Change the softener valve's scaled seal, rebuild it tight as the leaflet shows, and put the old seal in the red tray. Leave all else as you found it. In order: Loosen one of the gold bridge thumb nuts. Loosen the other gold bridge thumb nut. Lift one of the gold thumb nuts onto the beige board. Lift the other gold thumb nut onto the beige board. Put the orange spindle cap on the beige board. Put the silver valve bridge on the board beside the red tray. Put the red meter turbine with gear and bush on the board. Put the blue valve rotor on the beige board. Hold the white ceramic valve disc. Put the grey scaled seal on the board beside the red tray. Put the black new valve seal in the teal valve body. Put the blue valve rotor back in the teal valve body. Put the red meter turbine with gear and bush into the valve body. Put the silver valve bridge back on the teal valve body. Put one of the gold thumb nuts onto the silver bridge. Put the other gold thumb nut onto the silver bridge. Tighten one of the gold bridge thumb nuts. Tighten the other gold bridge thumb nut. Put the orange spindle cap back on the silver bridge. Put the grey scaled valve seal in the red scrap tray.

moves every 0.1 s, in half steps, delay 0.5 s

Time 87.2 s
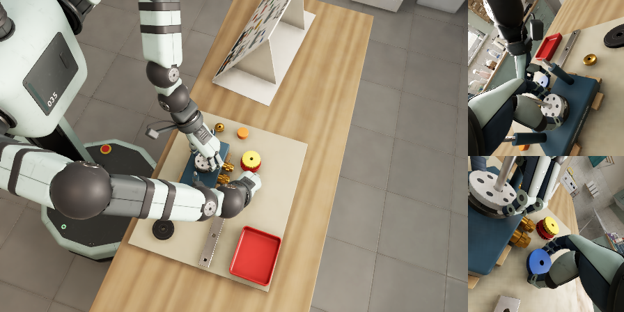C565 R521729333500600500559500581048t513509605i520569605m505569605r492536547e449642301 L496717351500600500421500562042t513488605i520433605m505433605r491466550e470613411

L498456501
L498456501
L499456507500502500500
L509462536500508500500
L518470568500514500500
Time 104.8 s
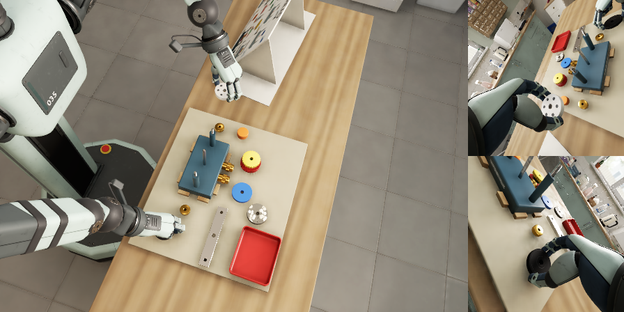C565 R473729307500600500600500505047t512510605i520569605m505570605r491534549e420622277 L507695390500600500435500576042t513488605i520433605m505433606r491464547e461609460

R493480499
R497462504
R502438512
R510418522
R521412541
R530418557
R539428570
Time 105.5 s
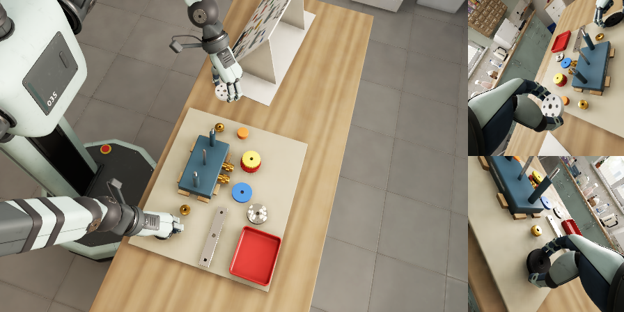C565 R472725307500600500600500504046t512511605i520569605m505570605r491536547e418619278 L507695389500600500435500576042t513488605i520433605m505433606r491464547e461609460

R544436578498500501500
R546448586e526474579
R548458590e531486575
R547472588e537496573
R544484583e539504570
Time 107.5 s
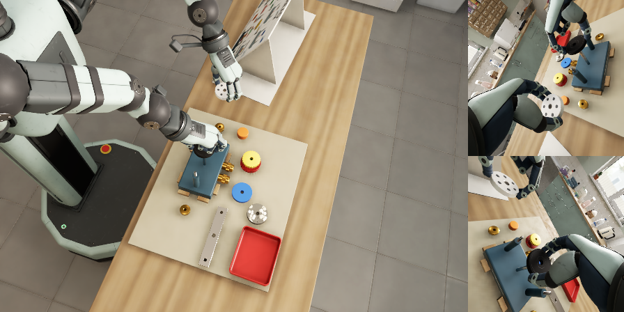C565 R496699351500600500600500504047t513510605i520569605m505570605r491536546e429602320 L507695390500600500435500576042t511488604i521433605m505433606r491464547e461609460

hold
R495506498
R496510497
R496512497
R497510499
R497506499 Lt503482497
hold
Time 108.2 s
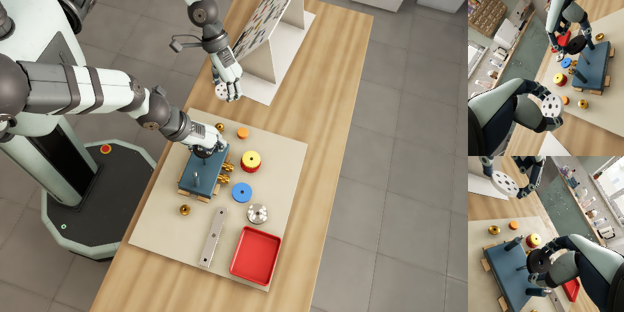C565 R496699351500600500600500504047t513510605i520569605m505570605r491536546e429602320 L507695390500600500435500576042t512488604i521433605m505433606r491464547e461609460

hold
hold
hold
hold
R495500498
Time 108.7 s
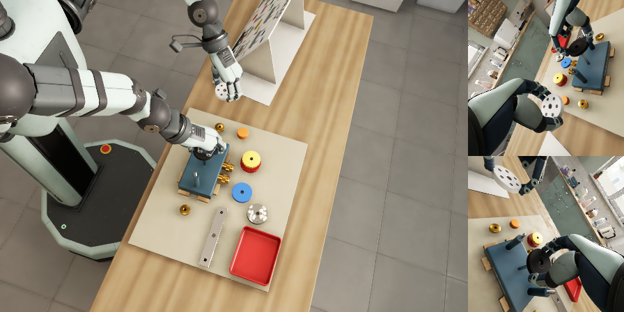C565 R496702350500600500600500504046t513510605i520569605m505570605r491536546e430603320 L507696390500600500435500576042t513488604i521433605m505433606r491464547e461609460

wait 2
R495514498
R495532498
R495548498
R496558497
R496560497
R495554498
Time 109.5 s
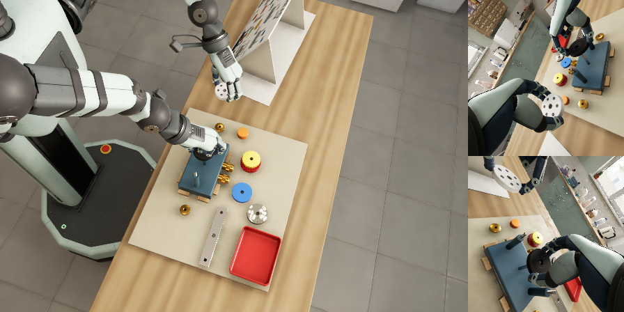C565 R496703350500600500600500504046t513511605i520570605m505570605r491536546e431604320 L507695390500600500435500576042t513488604i521433605m505433606r491464547e461609460

R495542498
R496528497
R496514497
hold
R496502497
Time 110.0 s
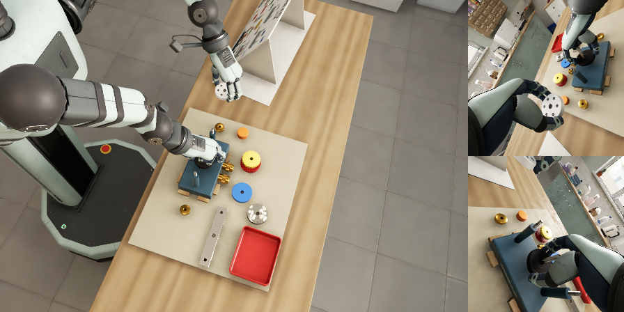C565 R496717350500600500600500504046t512511605i520570605m505570605r491536546e439612322 L507696390500600500435500576042t513488604i521433605m505433606r491464547e461609460

hold
Rt501513498i499491499m500494499
R495500498498498501500t500504500i500497500m500498500
R495498498t500499500i500501500m500501500 Lt500482496i498509499m500508498
hold
R496498497t500499500
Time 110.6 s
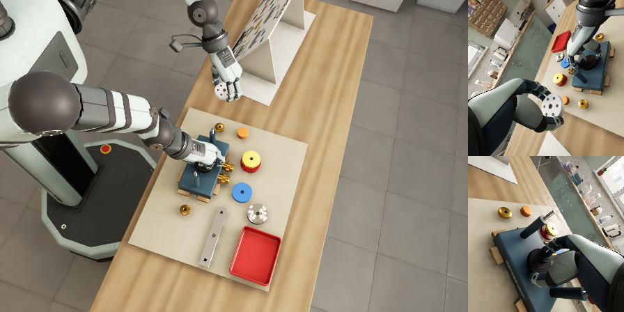C565 R496721350500600500600500504046t512511605i520570605m505570605r491536546e441614322 L507695390500600500435500576042t513488604i521433605m505433606r491464547e461609460

R496498497502502499500t500499500i499500500m500501500
R496496497t500497500i500502500m500502500
R497484499500500500500t500492500i500506500m500507500r500499503
R497466499i500507500r500498505
R497440499i500504500m500503500r500498506
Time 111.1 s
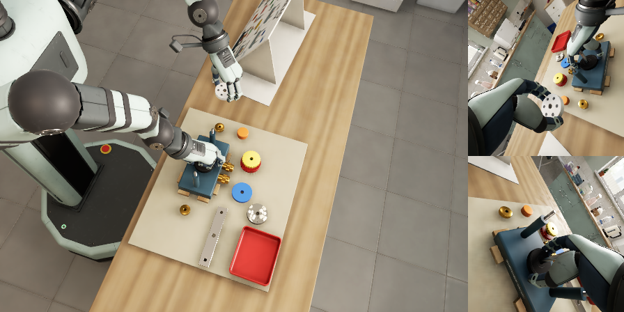C565 R496721350500600499600500505051t513509605i520572605m505572605r491536546e441614322 L507696390500600500435500576042t513488604i520433605m505433606r491464547e461609460

R497422499i500499500m500499500r500499505 L496498497
R499418498r500499504 L494498485
R499426498500498500500 L489496467500498500500
R509446492500482500500 L482494444500492500500
R521470484501466502500t500501500r500500501 L475494422500490500500
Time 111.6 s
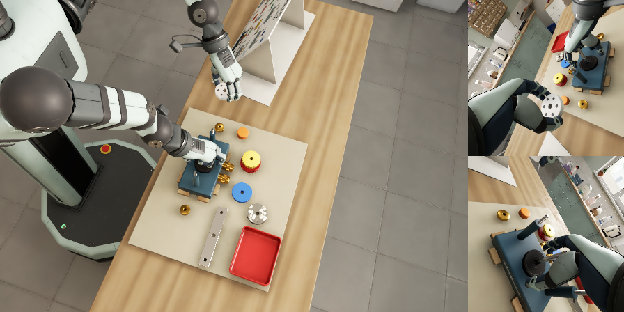C565 R495714350500600500600500504065t513502605i520579605m505579605r491534551e437609322 L507696390500600500435500576042t513488604i520433605m505433606r491464547e461609460

R542500469503452501500 L472494406500488500500
R562526458503442501500 L471494399500488500500
R572546453502442499500 L471498404500488500500
R572556453502444499500 L472502415500488500500
R563564457501444497500 L475510431497488499500
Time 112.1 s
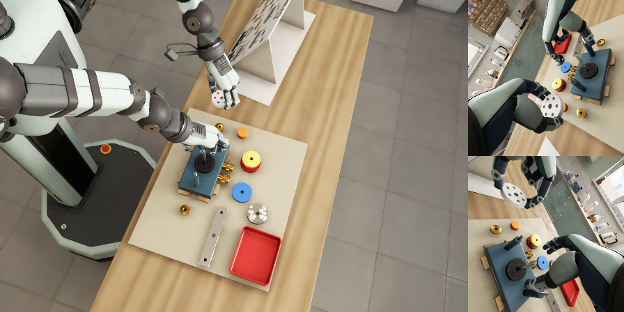C565 R498698349499600499599501517064t513501605i520577605m505577605r491533555e428602316 L503695379500600500431500573042t513488604i520433605m505433606r491464547e463605449

R553564463501448497500 L479516450497490499500
R535562476501456497500 L487518473500492500500
R518554487500468500500 L494518490500496500500
R507540496500484500500 L497510499
R500524500
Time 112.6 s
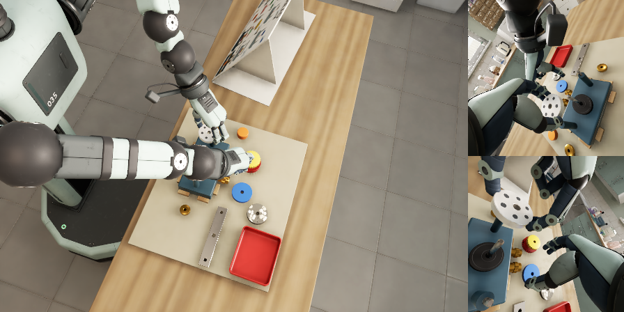C565 R516710337499600500577501564063t513502605i520577605m505577605r491534556e441621303 L497695355500600500423500564042t513488604i520433605m505433606r491464547e462602423

R497510502499500498500
R497502502
hold
hold
hold
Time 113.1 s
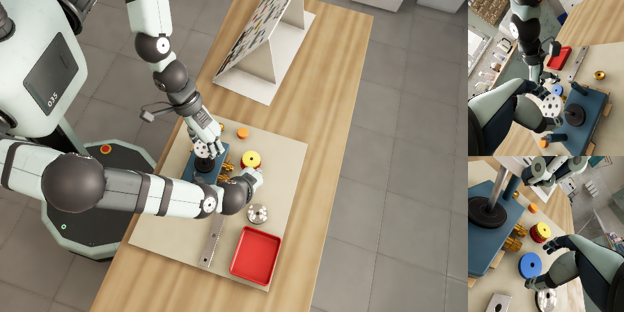C565 R521723333499600500559500581063t513502605i520577605m505577605r491534556e448637302 L496699351500600500421500561042t513488604i520433605m505433606r491464547e462604417

R498498501
hold
hold
hold
hold
R499498503 L499498503
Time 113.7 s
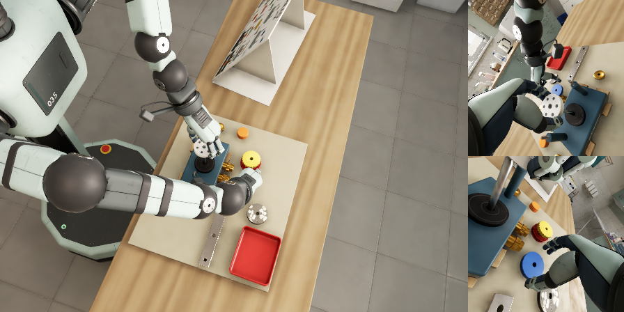C565 R521723333500600500559500581063t513502605i520577605m505577605r491534556e448637302 L496699351500600500421500562042t513488604i520433605m505433606r491464547e462604417

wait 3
R498514501 L497502502
R499528503 L497506502
R499530503 L498510501
R498524501 L498512501
R498512501 L498512501
L497510502
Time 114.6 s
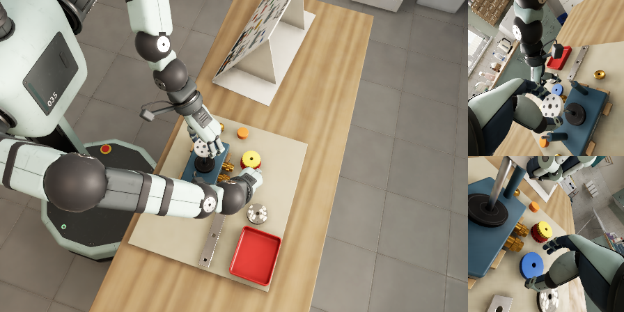C565 R521724333500600500559500581063t513502605i520577605m505577605r491534556e449638303 L496699352500600500421500562042t513488604i520433605m505433606r491464547e463604417

hold
L499502503
R497504502 Le507506501
Rm500501501
hold
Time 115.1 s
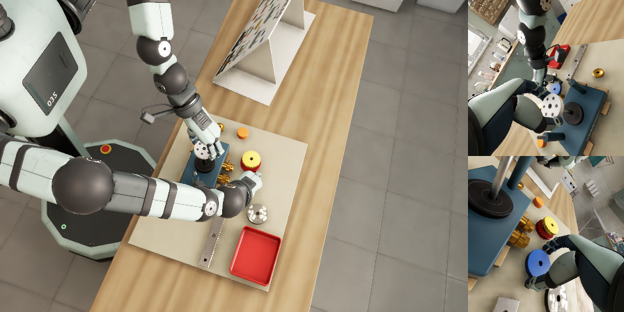C565 R522729334500600500559500581063t513502605i520577605m505577605r491534556e450641303 L495702351500600499421501562042t513488604i520433605m505432606r491464547e464605416

hold
R496502500501498502500t500502500i500497500m500496501 L498512501
R495500498t500503500i500495500m500495501 L498528501
Rm500495500 L498542501
R496500500498502501500t500503500i500495500 L497548502
Rt500503500i500495500m500495500 L497550502
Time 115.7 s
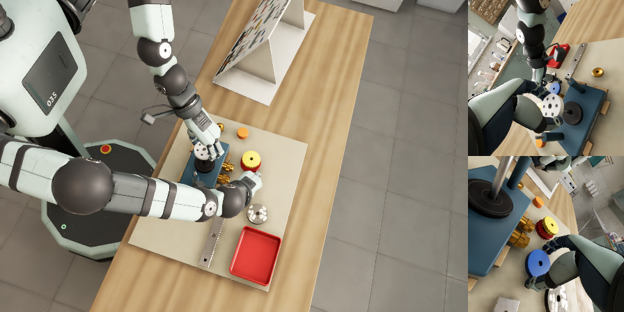C565 R522729334501600500559500581063t513502605i520577605m505577605r491534556e450641303 L495703351500600500421500562042t513487604i520433605m505432606r491464547e465606416

R496500500t500503500i500495500m500495500 L497546502
Rt500503500i500495500m500495500 L497536502
Rt500498500i500501500m500495500 L497522502
Ri500501500 L497510502
Rm500495500
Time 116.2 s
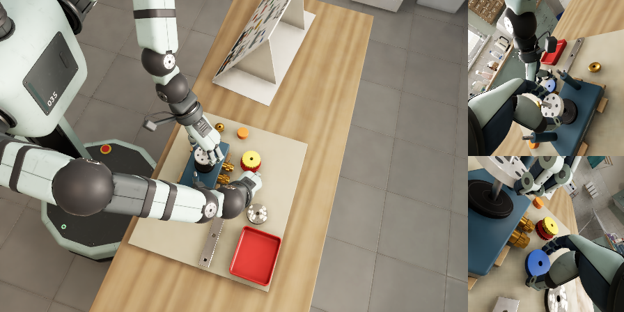C565 R522729334500600501559499581055t513505605i520571605m505575605r491534556e450641302 L495712351500600500421500562042t513487604i520433605m505432606r491464547e469612411

Rt500499500m500495500
Rt500499500m500495500
Rm500495500
Rt500499500m500495500
Rt500499500m500495500
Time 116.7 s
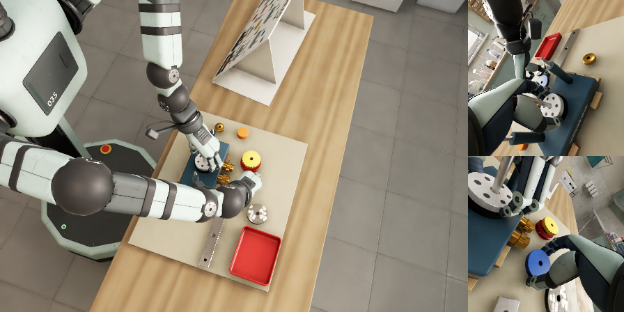C565 R522729334500600500559499581054t513504605i520570605m505571605r491534556e450641302 L495719351500600500421501562042t513487604i520433605m505432605r491464547e471615409

Rm500495500
Rt500499500m500495500
Rt500499500m500494500
R498500501t500498500
Rm500494500
Rt500502500i500499500m500498499
Rt501510500i499495499m500495498r500500498
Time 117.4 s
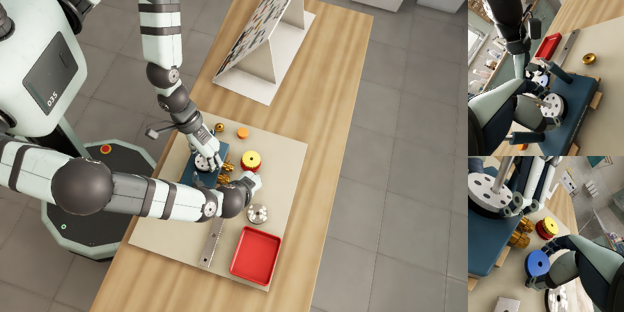C565 R522729334500600501559499581053t512502605i520570605m505567606r491534556e450641302 L495719351500600500421501562042t513487604i520432605m505432605r491464547e471615409

Rt501517499i499492499m500492497
Rt501516500i499493500m499491498r500500497
R498498501t500517499i500492499m499488497
Rm499487497r500500498 Lt501483498m499510498
Rr500500498
Rr500500498
hold
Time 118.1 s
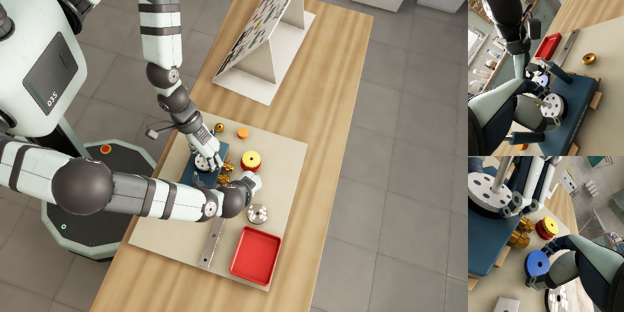C565 R522729334500600500559500581048t513505605i520566605m506565605r491534554e450641303 L495719351500600500421501562042t513487604i520432605m505432605r491464547e471615409

Rt499518499m500489498r500501498
Lt501488498i500507499m500507499
R497496502 L498500501500498500500t500497500i500502500m500502500
R496494500r500501498 Lt500501500i500499500m500499500
hold
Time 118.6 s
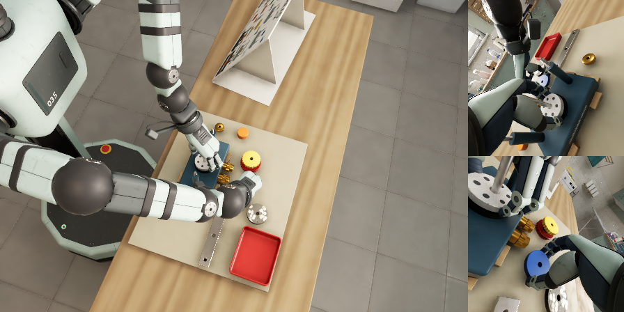C565 R522729333500600500559500581048t513504605i520565605m505564605r491534550e450641303 L495719351500600500421500562042t513487604i520432605m504432605r491464547e471615409

Lt500501500i500499500m500499500
Li500499500m500499500
L498494501t500503500i500497500m500496500
L498480501t500507500i500494500m500492500r500501503
R497494502 L498460501500502500500t500510500i500491500m500490500r500501504
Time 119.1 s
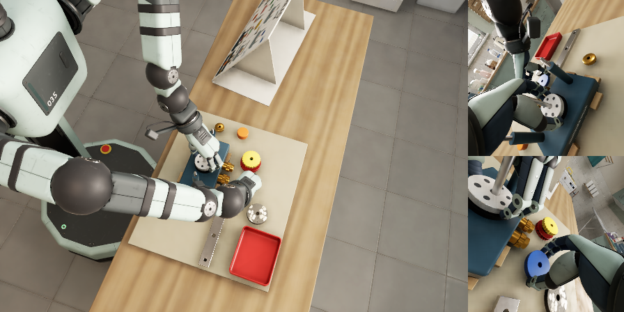C565 R521728333500600500559500581048t512504605i520565605m505564606r491535548e450641302 L495719351500600500421501561046t513489605i520431605m504431605r491464547e471615409

R497482502 L498436501m501494500r500501504
R497466502 L498418501i500497500r500501504
R497448502 L498416501r500501504e470462536
R493436504500506500500 L500424509e476470539
R476426518498532501500 L509444536502508499500e489478561
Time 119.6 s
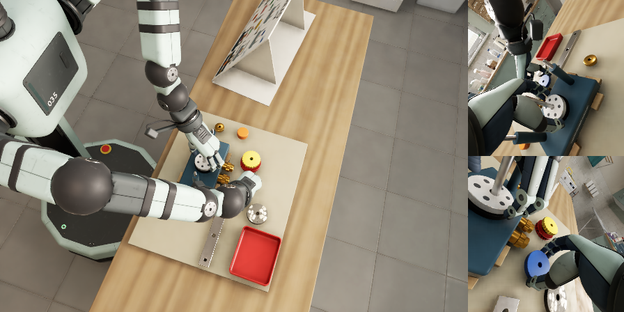C565 R521728333500600500559500581048t512504605i520565605m505564606r491535547e450640302 L495715351500600500421500561059t513496605i520424606m504423605r491465550e469613410

R454424533498556501500e452404504 L518464565502514499500
R438428544498560501500 L524482592500516500500
R432436546498554501500 L528494603500514500500
R432446546498550501500 L528502603500512500500
R436458541498550501500 L528506594500512500500
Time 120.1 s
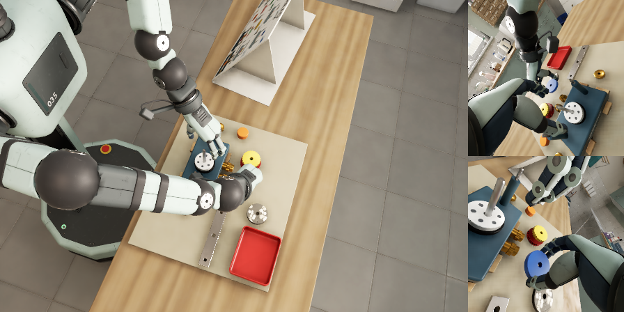C565 R519714335500600500567500574048t512504605i520565605m505564606r491535547e445628303 L496696354500600500423500563066t513500605i520421606m505421605r491466555e462603422

R445472533500550500500 L523506577500510500500
R457486526500546500500 L517504559500508500500
R472500516500536500500 L511500540500506500500
R485508506500522500500 L507500524
R494508501500510500500 L501500511
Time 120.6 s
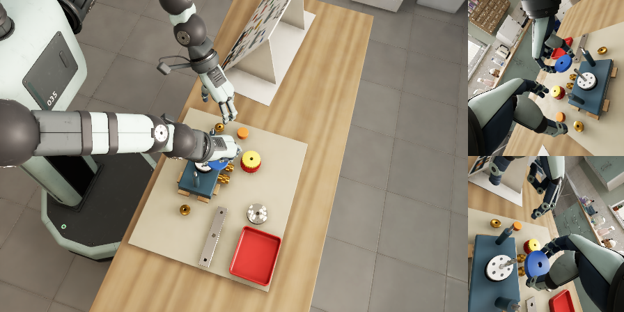C565 R503699346500600500595500532048t512504605i520565605m505564606r491535547e431606310 L503695380500600500431500573066t513500605i520421606m505421605r491466555e462606450

hold
hold
hold
R496498500
hold
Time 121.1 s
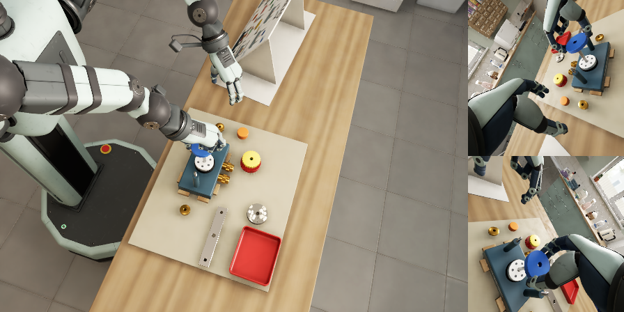C565 R496698351500600500600500504048t512504605i520565605m505564606r491535547e428602320 L507696390500600500435500576066t513500605i520421606m505421605r491466555e461609460

hold
hold
hold
hold
R498500497 L498498497
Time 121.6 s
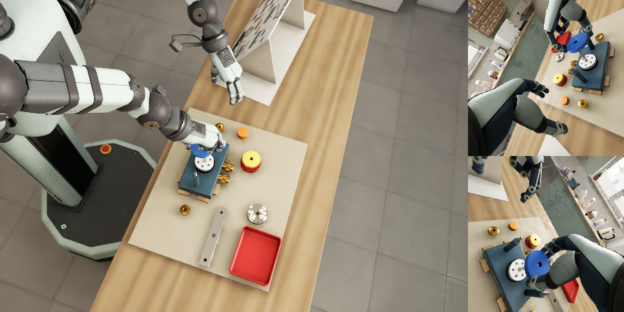C565 R496698351500600500600500505048t512504605i520565605m505564606r491535547e428601320 L507695390500600500435500576066t513500605i520421606m505421605r491466555e461609460

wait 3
R500498500 L504500486502508499500
R504500500 L515504469500518500500
R503506498t501518499i498494500m501489497r500501500 L527516446500530500500
R501510497 L536530429500542500500
R498510497 L542544419500548500500
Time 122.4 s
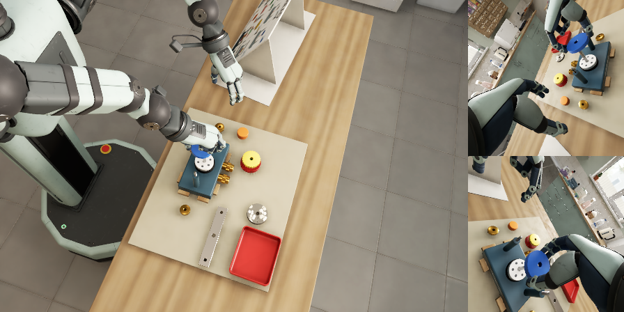C565 R496698350500600500600500504048t512504605i520565605m505564606r491535547e428602320 L507695390500600500435500576066t513500605i520421606m505421605r491466555e461609460

R496510497 L543550418499548498500
R496510500 L539556423499544498500
R496508500 L535556432499542498500
R497504499 L529550445499536498500
L521540456497528499500
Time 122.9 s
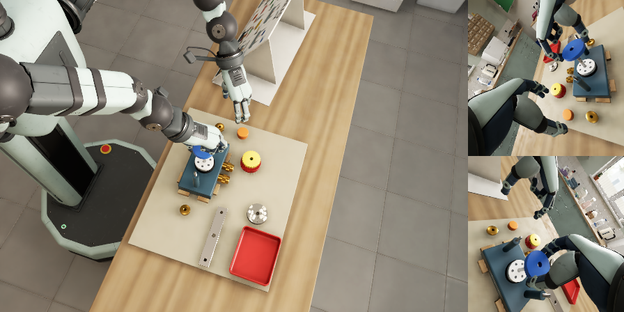C565 R498700350500600500600500505048t512504605i519565606m506564606r491536547e430603320 L515702375499600501460499592066t513500605i520421606m505421605r491466555e472615447

L513528470498518501500
R496498500 L506518483500508500500
L502508492
hold
hold
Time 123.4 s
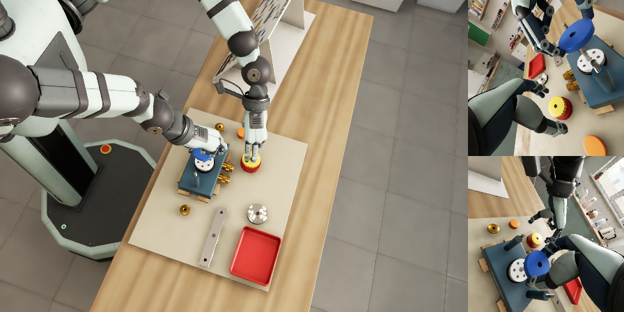C565 R498702350500600500600500505048t513504605i519565606m506564606r491536547e431604320 L525716358500600500495500600066t513500605i520421606m505421605r491466555e484631428

hold
hold
hold
R497510499 L497512499
R497522499 L500526500
R497536499 L500540500
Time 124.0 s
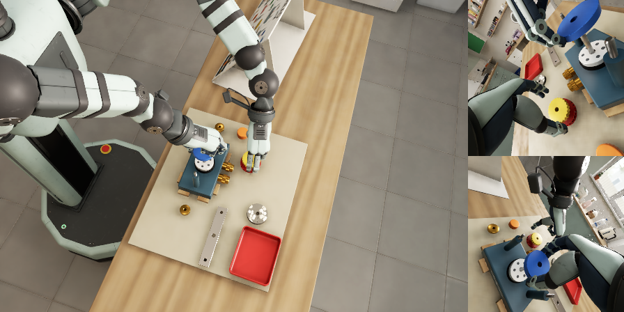C565 R497702350500600500600500505048t513504605i519565606m506564606r491536547e431604320 L526718356500600500499500600066t513500605i520421606m505421605r491466555e485634425

R497544499 L500544500
R497544499 L499536498
R496538500 L499522498
R495528498
R495518498
R496510500
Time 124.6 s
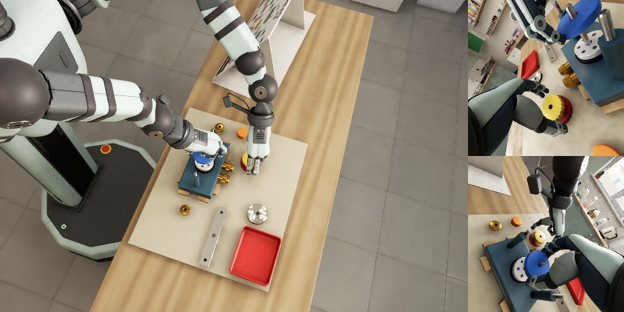C565 R497709350500600500600500505048t513504605i519565606m506564606r491536547e435607321 L526726356500600500499500600066t513500605i520421606m505421605r491466555e486639423

L497500499m500501500
Rt499518499i500493499m499489497
hold
hold
hold
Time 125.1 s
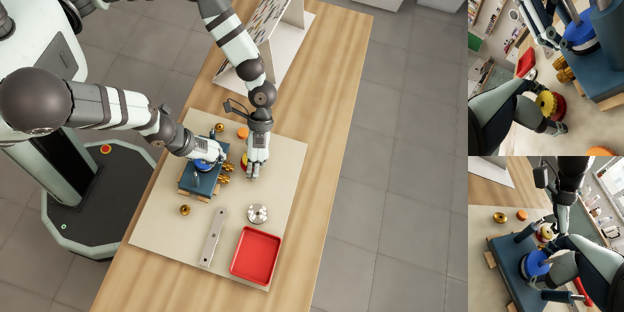C565 R497717350500600500600500505048t513504605i519565606m506564606r491536547e439612322 L527729356500600500499500600067t513500605i520421606m505421605r491466555e487641423

Rt500513499i499495499m500492498 L496500500t500499500i500501500m500502500
Rt500504500i500498500m500497500 L496500500500498500500t500495500i500504500m500505500
Rt500499500i500501500m500501500
L497500502500502500500t500495500i500504500m500505500
Rt500499500 Lt500495500i500504500m500505500
R499496498t500499500i500501500m500500499 L497500499t500495500i500504500m500505500
